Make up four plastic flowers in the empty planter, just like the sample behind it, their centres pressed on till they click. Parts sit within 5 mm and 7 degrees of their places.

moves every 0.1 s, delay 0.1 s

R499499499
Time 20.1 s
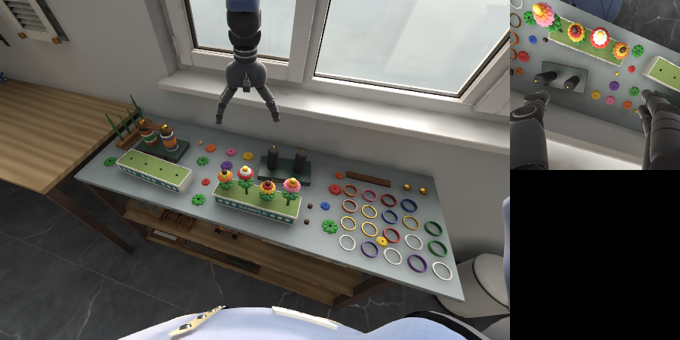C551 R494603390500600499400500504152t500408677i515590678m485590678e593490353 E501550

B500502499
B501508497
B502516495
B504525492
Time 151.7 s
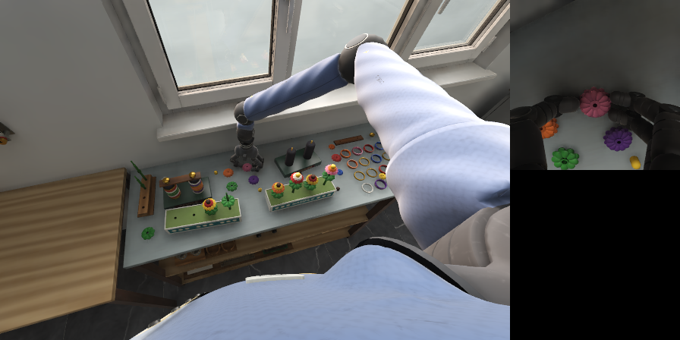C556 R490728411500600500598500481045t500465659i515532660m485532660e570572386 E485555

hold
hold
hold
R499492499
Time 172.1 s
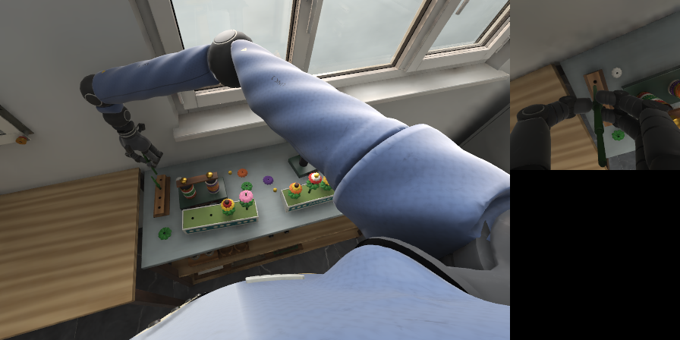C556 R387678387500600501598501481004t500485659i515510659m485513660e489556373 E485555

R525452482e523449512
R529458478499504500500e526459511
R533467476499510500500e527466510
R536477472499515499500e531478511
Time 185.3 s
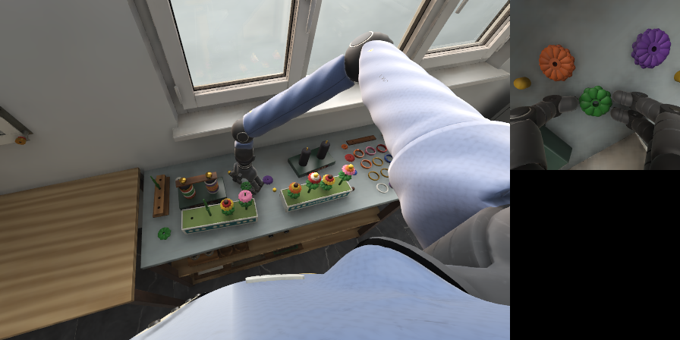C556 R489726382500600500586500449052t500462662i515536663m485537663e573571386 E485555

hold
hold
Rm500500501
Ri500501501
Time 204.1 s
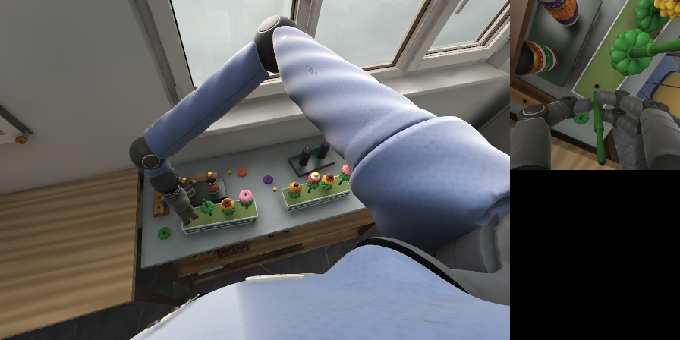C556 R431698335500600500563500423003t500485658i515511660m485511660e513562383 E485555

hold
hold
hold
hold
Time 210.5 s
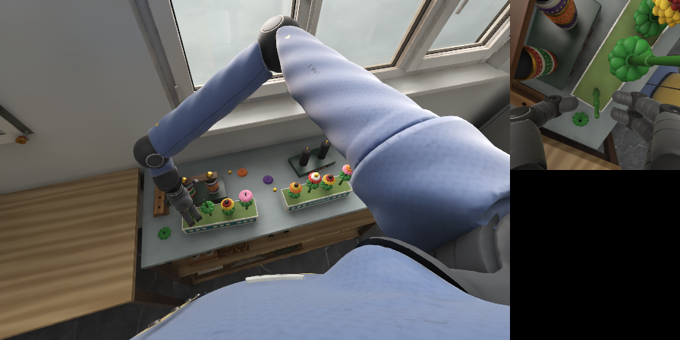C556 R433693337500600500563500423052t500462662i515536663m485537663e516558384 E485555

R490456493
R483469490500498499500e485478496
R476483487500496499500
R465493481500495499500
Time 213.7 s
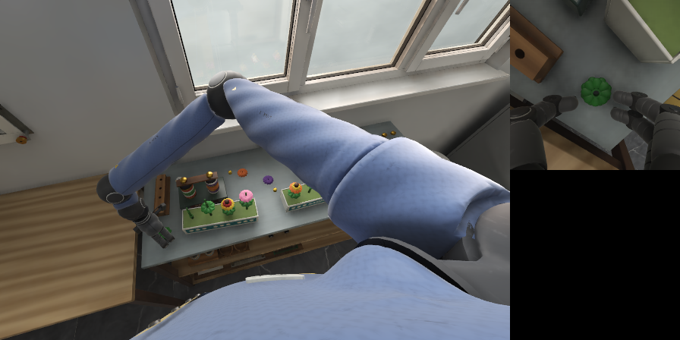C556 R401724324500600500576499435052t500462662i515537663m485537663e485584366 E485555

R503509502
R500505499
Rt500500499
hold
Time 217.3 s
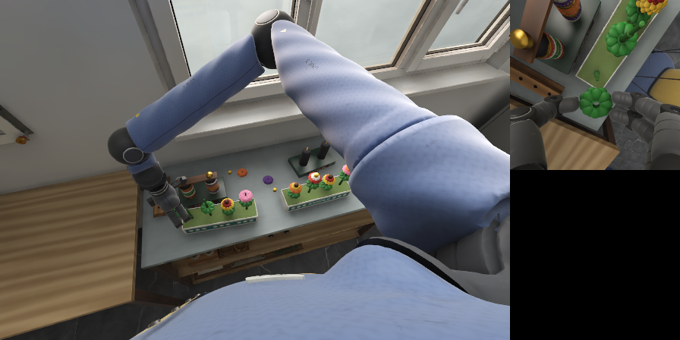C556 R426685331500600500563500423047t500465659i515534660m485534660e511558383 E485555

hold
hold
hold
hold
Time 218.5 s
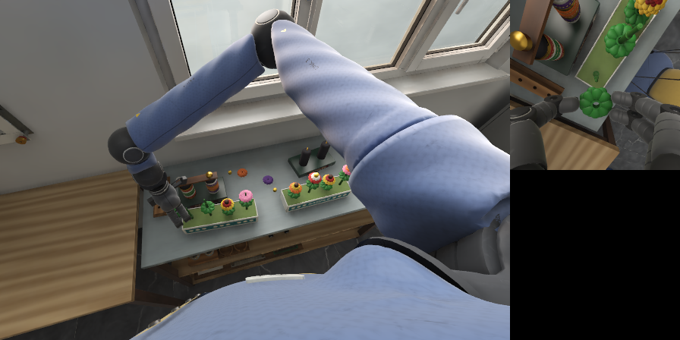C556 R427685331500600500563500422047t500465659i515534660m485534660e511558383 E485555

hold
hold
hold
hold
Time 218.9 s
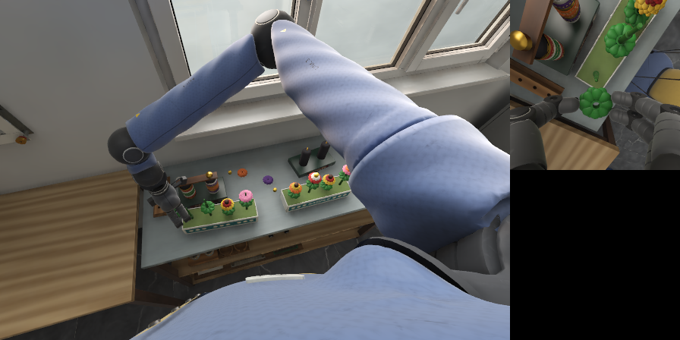C556 R427685331500600500563500423047t500465658i515534660m485534660e511558383 E485555

R506501505
R513504511
R516505514
R513504511
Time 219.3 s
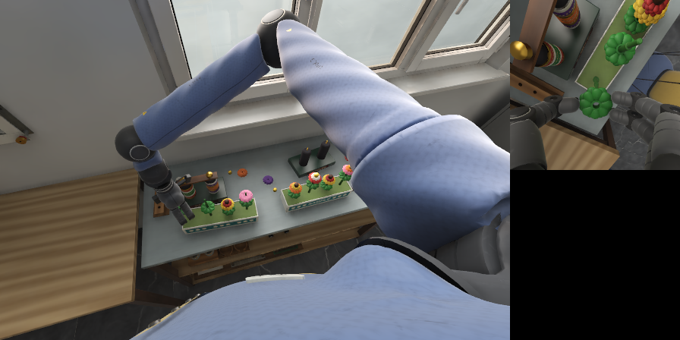C556 R430686334500600500563500422047t500465658i515534660m485534660e515558384 E485555

R507503506
R502503501
R499503499
R499504499
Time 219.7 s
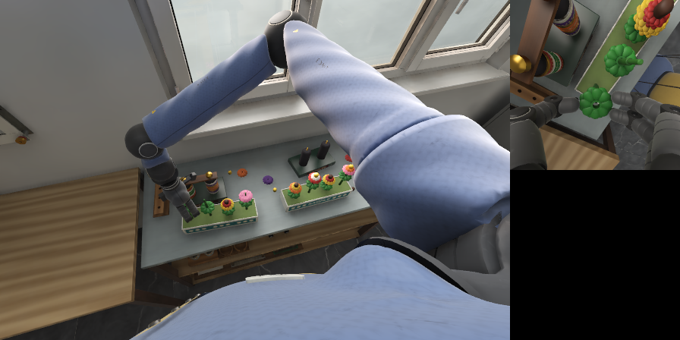C556 R433688337500600500563500422047t500465658i515534660m485534660e519559385 E485555

R500506499
R500508499
R499509499
R499509498
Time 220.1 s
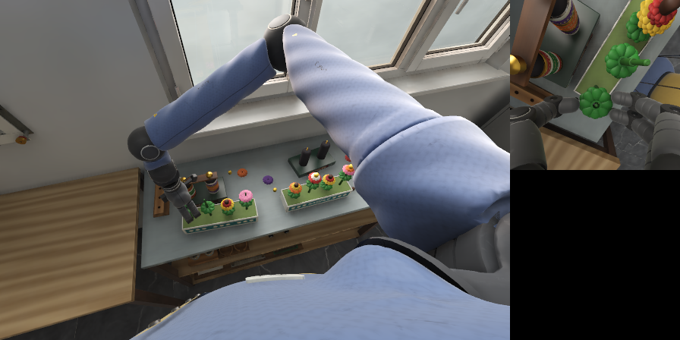C556 R433691337500600500563500423047t500465658i515534660m485534660e519562384 E485555

R499508498
R499506499
R499505499
R500504499
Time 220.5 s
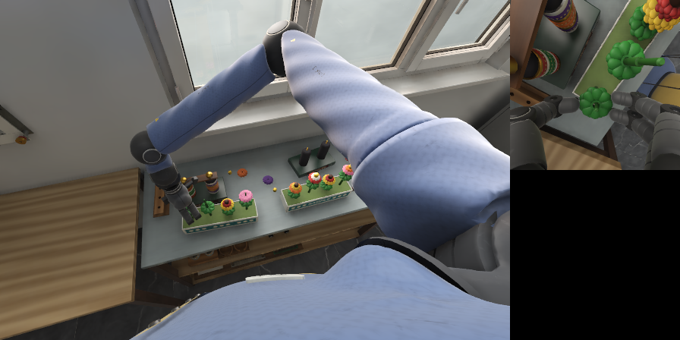C556 R433695337500600500563500423047t500465658i515534660m485534660e518564384 E485555

R500503499
R499503499
hold
hold
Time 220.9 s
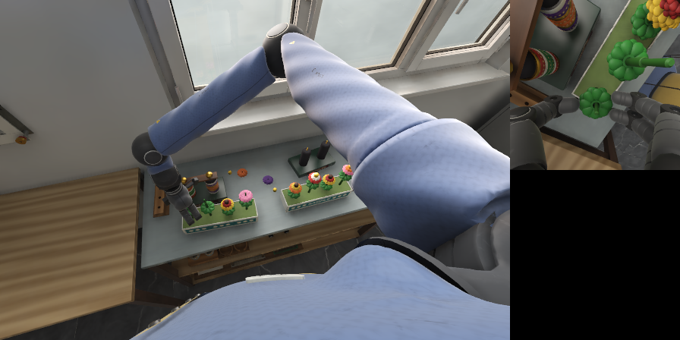C556 R433696337500600500563500423047t500465658i515534660m485534660e518565384 E485555

R500499499
hold
hold
hold
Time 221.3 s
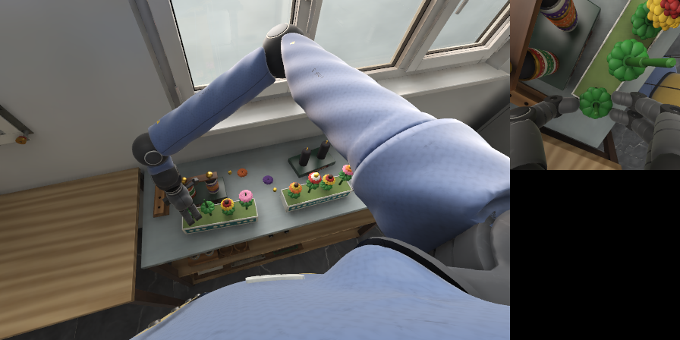C556 R433696337500600500563500423047t500465658i515534660m485534660e518565384 E485555

R499506499e498502499
R499512499
R499516499
R500516499
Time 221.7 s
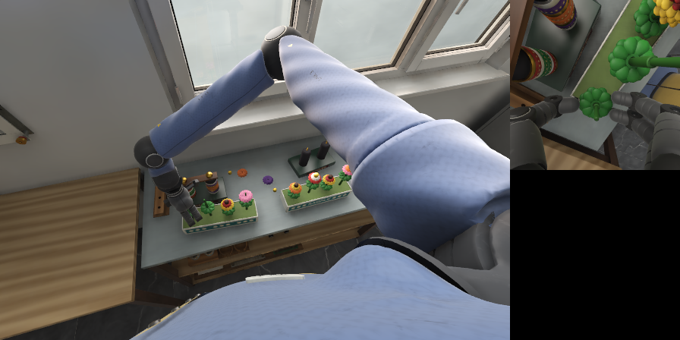C556 R433701337500600500563500423047t500465658i515534660m485534660e517568384 E485555

R500515499
R500512499
R499506499
hold
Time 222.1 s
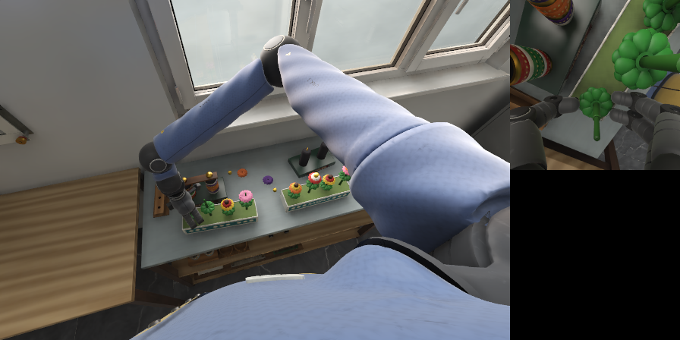C556 R433706337500600500563500423047t500465658i515534660m485534660e517571383 E485555

R499499499
hold
Rt500501500
Rm500499500
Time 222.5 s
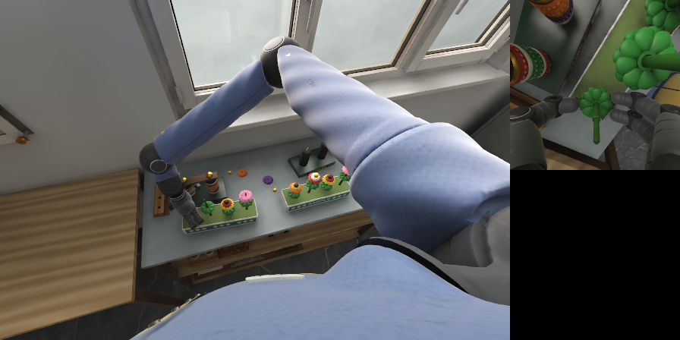C556 R433706337500600500563500423047t500465658i515534660m485534660e517572383 E485555

Rt500500501i500501500m500501501
Rt500499502i500502502m500502503
hold
hold
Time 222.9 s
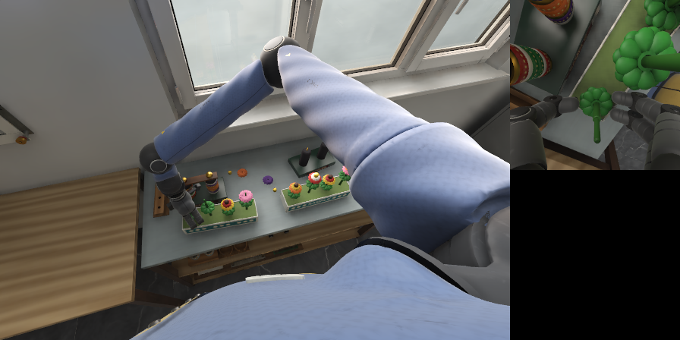C556 R433706337500600500563500423050t500464660i515536662m485536663e517572383 E485555

Rt500499501i500501502
Rt500499501
Rt500499501
hold
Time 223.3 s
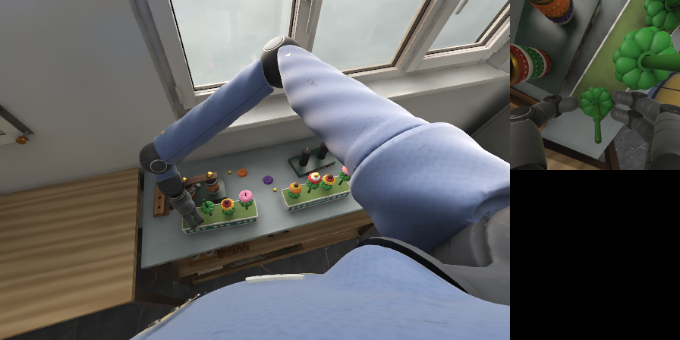C556 R433706337500600500563500423051t500463661i515537664m485536663e517572383 E485555

Rt500499501
R500498499
R500491499
R499481499
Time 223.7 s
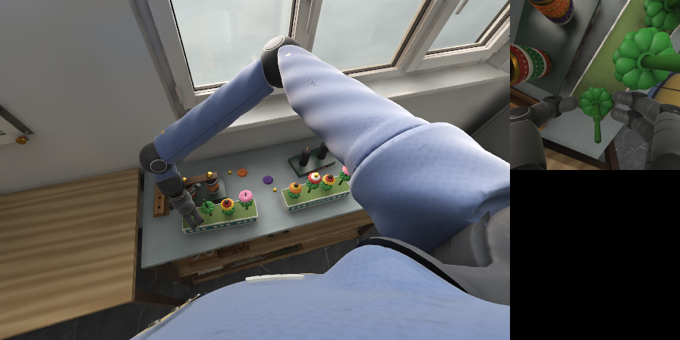C556 R433705337500600500563500423052t500462662i515537664m485536663e518571383 E485555

R499469498
R500459498
R500449499e505465505
R501446501e507460505
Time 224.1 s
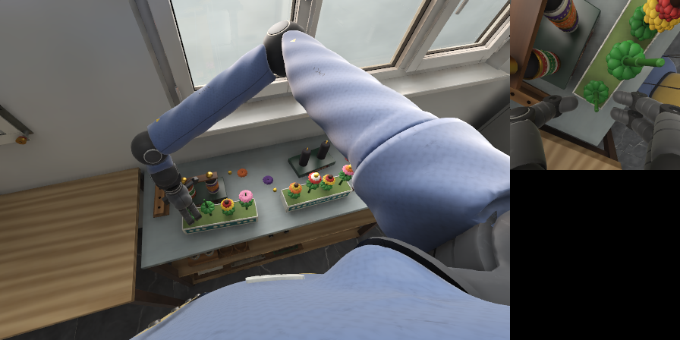C556 R433689337500600500563500422052t500462662i515537664m485536663e519560385 E485555

R504447506
R510454513
R516468521e522458504
R521481529e525460503
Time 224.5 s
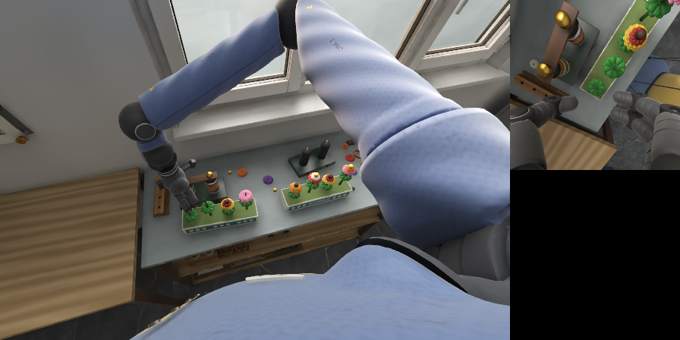C556 R437670342500600500563500422052t500462662i515537664m485536663e526543387 E485555

R526490537e536476505
R531496542e545491506
R534499546e548495505
R534500545e546495503
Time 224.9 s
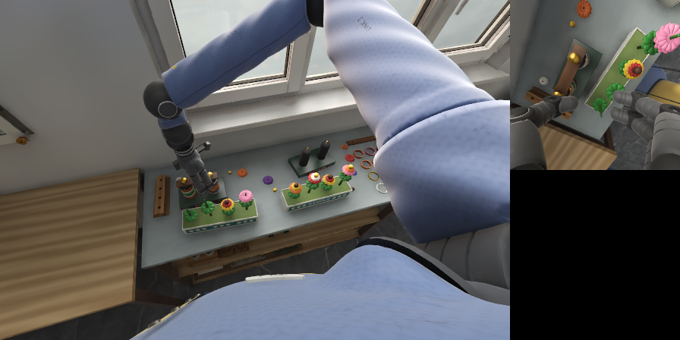C556 R450668359500600500563500422052t500462662i515537664m485536663e543536388 E485555

R533500545e545501502
R533501545e545509501
R532508544
R531516543
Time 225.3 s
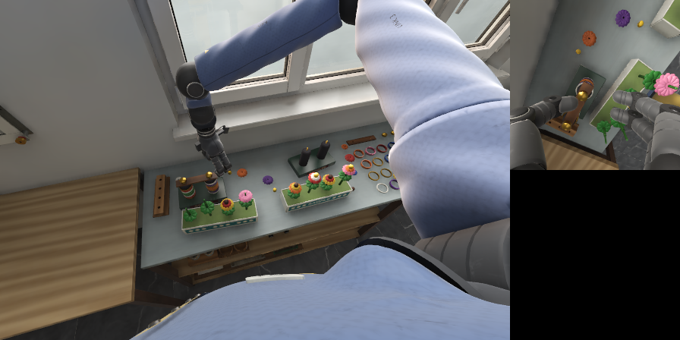C556 R464670378500600499563499423052t500462662i515537664m485536663e561537388 E485555

R528524540
R525532535
R522541529
R517546523e507528500
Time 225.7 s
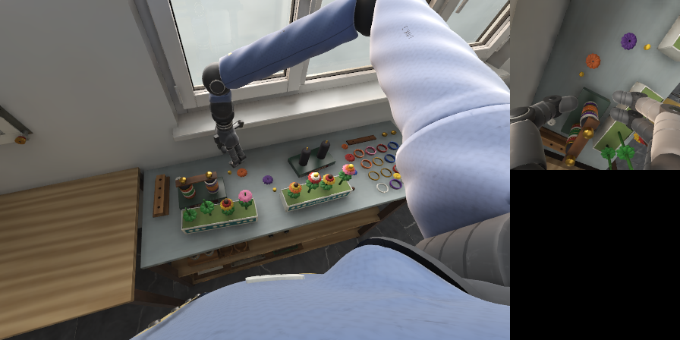C556 R475683393500600499563499423052t500462662i515537664m485536663e570545388 E485555

R512551516
R508553511
R505553506
R503550503e493534498
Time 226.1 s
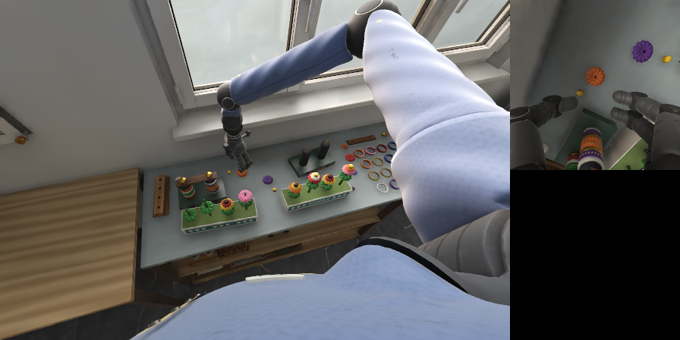C556 R480705399501600499563499423052t500462662i515537664m485536663e569559388 E485555

R501540501e492527498
R500526499e495519498
R498512498e497511499
Re498504500
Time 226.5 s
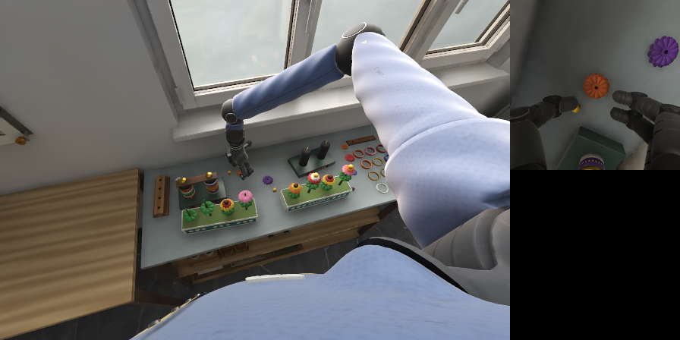C556 R481719399500600499563499423052t500462662i515537664m485536663e566567387 E485555

hold
hold
R500499499
hold
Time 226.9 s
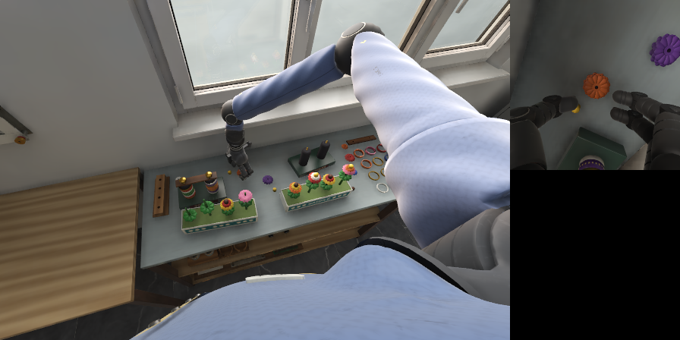C556 R480718400500600500563500423052t500462662i515537664m485536663e566566387 E485555

hold
hold
hold
hold
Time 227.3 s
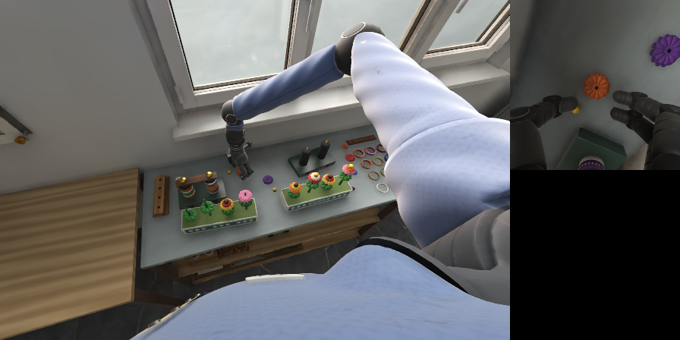C556 R480718400500600500563500423052t500462662i515537664m485536663e566566387 E485555

R504506502t500501499i500499499m500500499
R508514506
R509517506
R506514505
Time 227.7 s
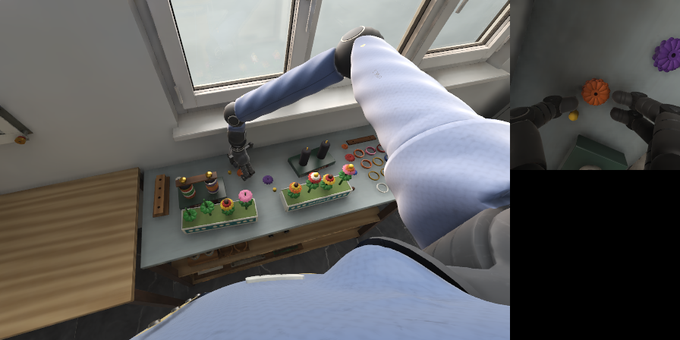C556 R483723402500600499563499423051t500463661i515536663m485536662e567569387 E485555

R502511501
R500508499
R499503499
hold
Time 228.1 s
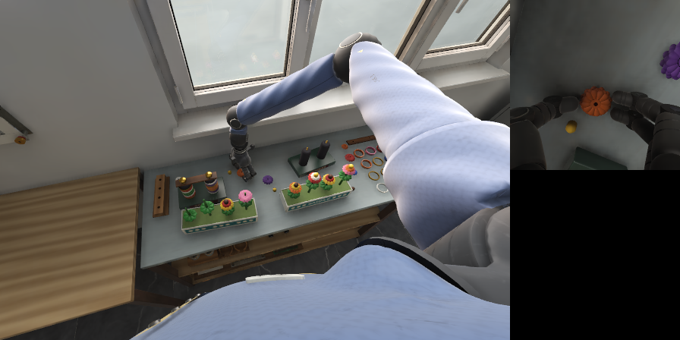C556 R484726402500600500563500423050t500463661i515536662m485536662e567572387 E485555

R500502499
hold
Rt500499501i500500501
Rm500499501
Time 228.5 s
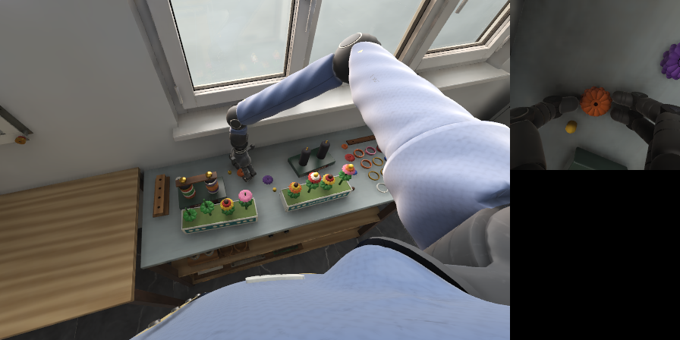C556 R484726403500600500563500423051t500463660i515536662m485536662e566572387 E485555

hold
hold
Rt500506498i500495498m500495498
hold
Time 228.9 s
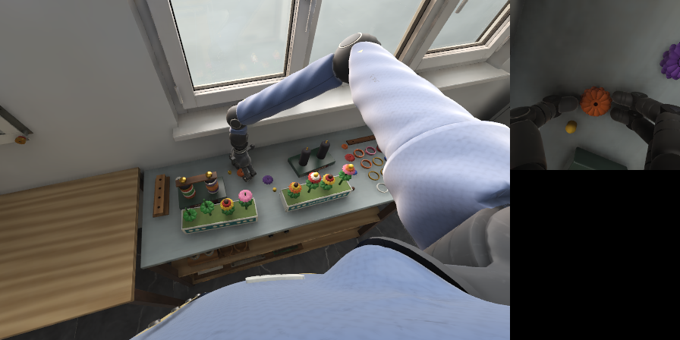C556 R484727403500600500563499423049t500463661i515535662m485535662e566572387 E485555

hold
Rt500498500i500499500m500501500
Rt500500499i500498499m500499499
hold
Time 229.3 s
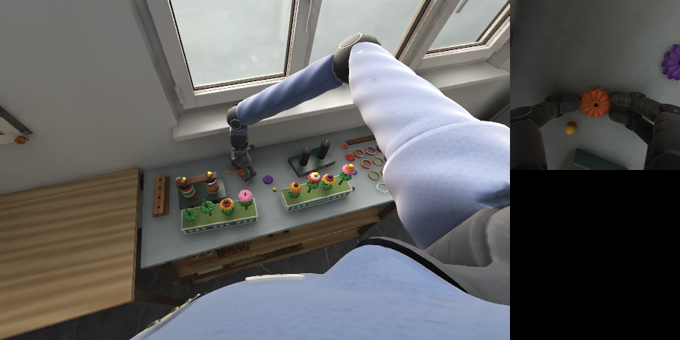C556 R484727402500600500563499423046t500465659i515532660m485533660e567572387 E485555

Ri500498500
Rt500502500
hold
hold
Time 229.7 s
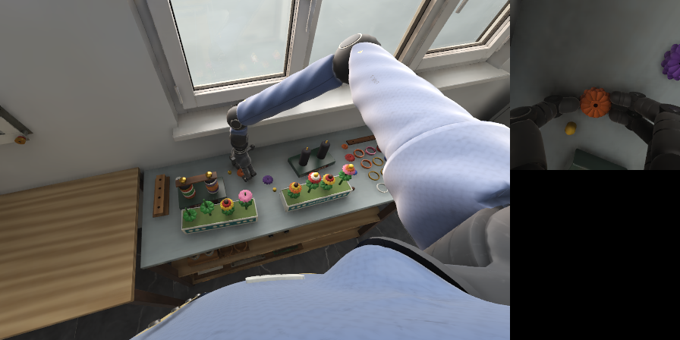C556 R484727402500600500563500423045t500465659i515532660m485533659e567572386 E485555

hold
hold
R499492499
R499484499
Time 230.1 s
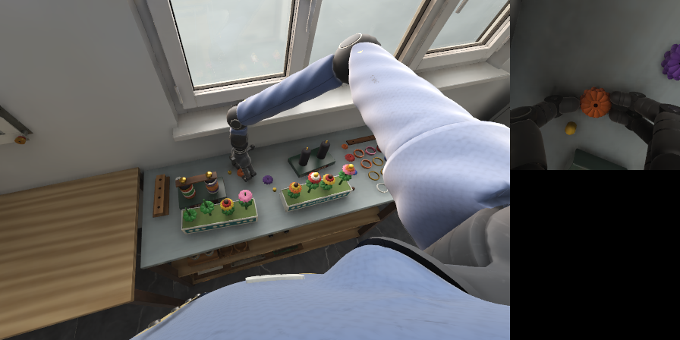C556 R484726402500600500563500423045t500465659i515532660m485533659e567571386 E485555

R499472499
R499464498
R498454496e509472502
R496448494e507467502
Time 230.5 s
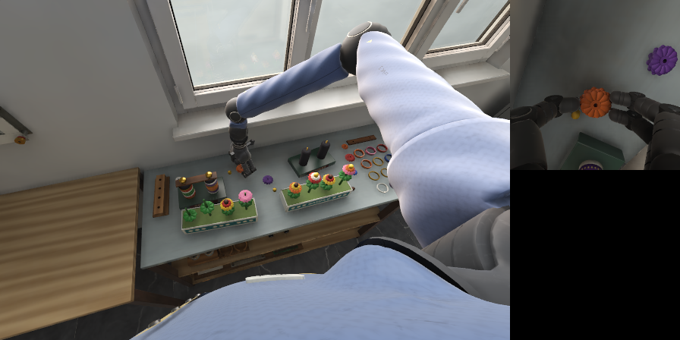C556 R484713402500600500563500423045t500465659i515532660m485533659e571563387 E485555

R493444492e504466502
R491446488e503468501
R488448484
R484449480
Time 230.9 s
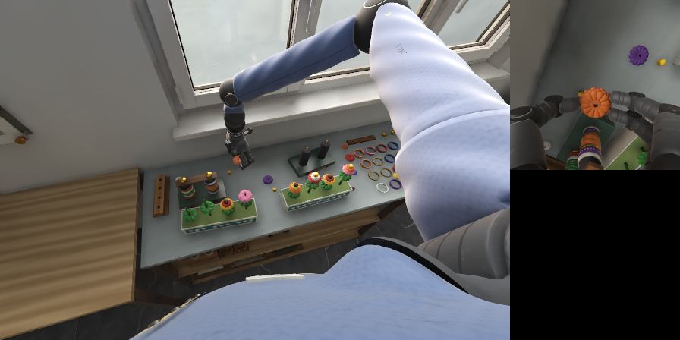C556 R480691398500600500563501422045t500465659i515532660m485533659e573549388 E485555

R480455474
R477459469
R473466464e477483501
R469473462e474486502
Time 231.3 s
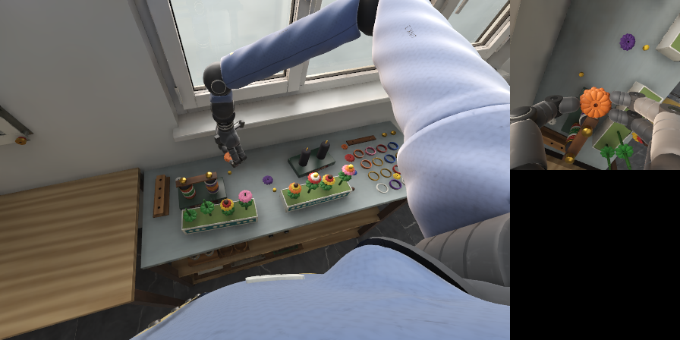C556 R471674386500600500563500422045t500465659i515532660m485533659e567539388 E485555

R467481459e469493502
R466487457e465498501
R466494455e461503500
R466497455
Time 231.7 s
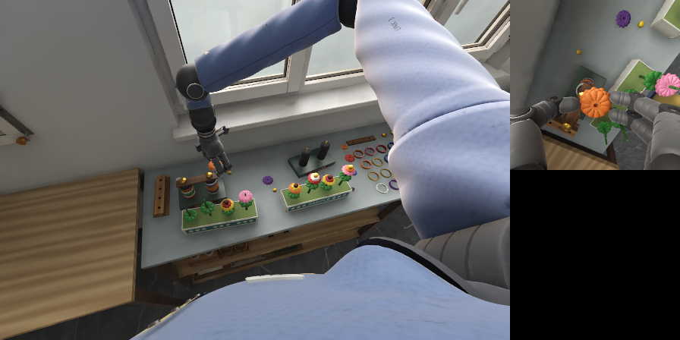C556 R457668369500600500563500422045t500465659i515532660m485533659e552537389 E485555

R466499456
R466502456
R466504456
R466506456e455510494
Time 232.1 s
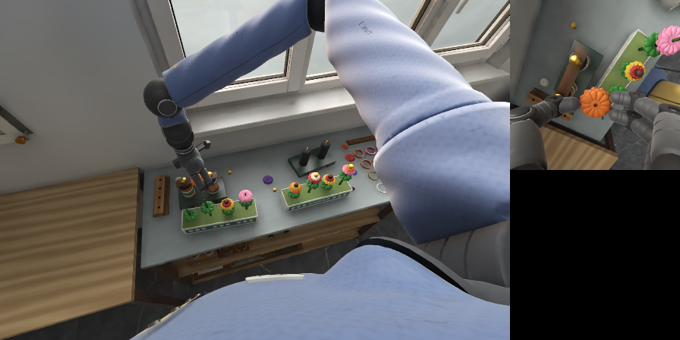C556 R443669351500600500563500422045t500465659i515532660m485533659e534541388 E485555

R466510456
R468515458
R474523465
R479526474
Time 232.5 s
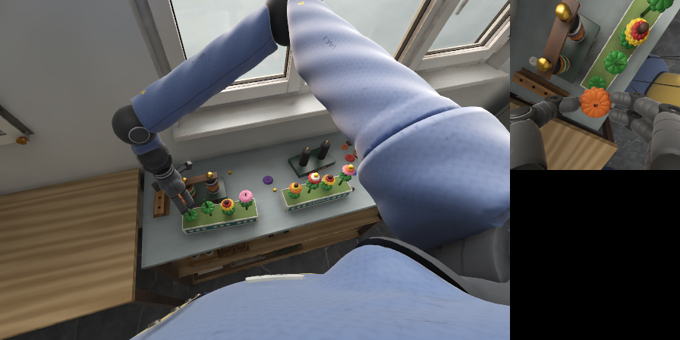C556 R430676335501600500563500422045t500465659i515532660m485533659e515548384 E485555

R488525484
R494520492
R499512497
hold
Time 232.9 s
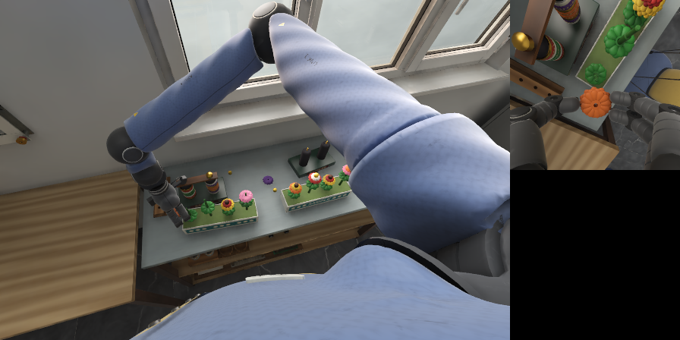C556 R427685331500600500563500422045t500465659i515532660m485533659e510555382 E485555

hold
hold
hold
hold
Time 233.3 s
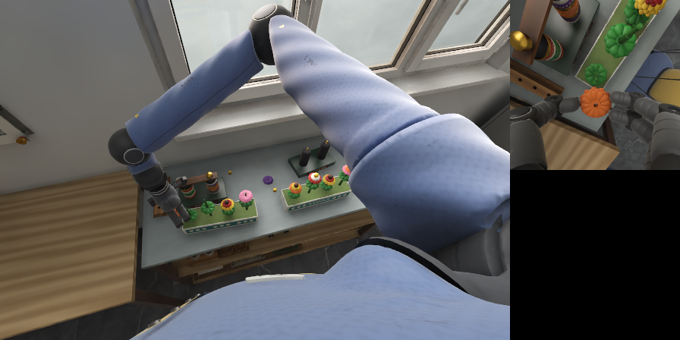C556 R427685331500600500563500422045t500465659i515532660m485533659e510555383 E485555

hold
R506501504
R513504510
R516505513
